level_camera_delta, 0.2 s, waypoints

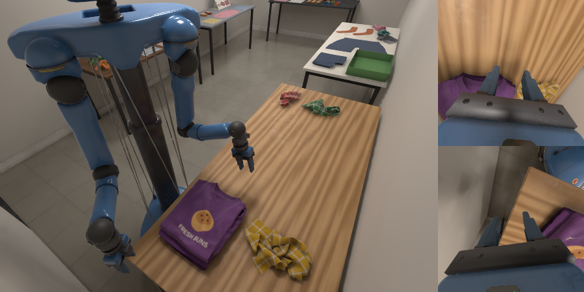R -372 873 311, 8 99 -6, 7 5 100, 49. L 105 832 725, 22 96 -15, 80 -26 -53, 49. Base. Camera 1798, -3 68 73, 100 4 0

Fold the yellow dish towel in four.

R500500500 L500500500 B500500501
